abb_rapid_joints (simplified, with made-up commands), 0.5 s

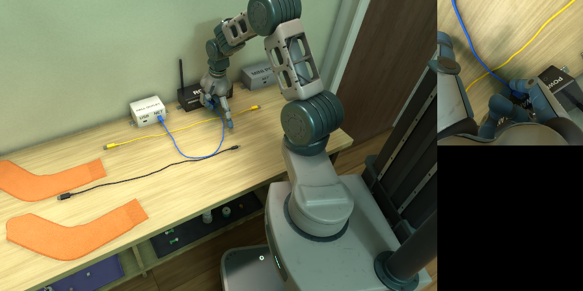R joints 93 -29 36 104 1 32 5, 238 -556 785, 5 -14 -99, 35 -92 15, 84, tips 0 -126 136, 11 0 157, 0 -23 98, -11 0 157. Torso joints 535. Base. Camera 371 372 1551, -12 -68 -73, -99 14 2
MoveAbsJ [92.6,-28.8,35.5,104.3,1.2,31.7,4.8], v10, fine, tool0;
g_MoveTo 83.8;
Set_thumb [0.0,-126.3,135.5];
Set_index [11.0,0.0,157.4];
Set_middle [0.0,-23.5,98.4];
Set_ring [-10.9,0.0,157.0];
Set_torso [534.9];
Set_base [0.0,0.0,0.0];

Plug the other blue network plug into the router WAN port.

MoveAbsJ [92.6,-28.8,35.6,104.2,1.2,31.7,4.8], v10, fine, tool0;
g_MoveTo 83.4;
Set_index [-4.4,0.0,148.9];
Set_middle [0.0,-23.4,98.4];
Set_ring [4.9,0.0,150.7];
Set_base [-0.1,0.0,0.0];
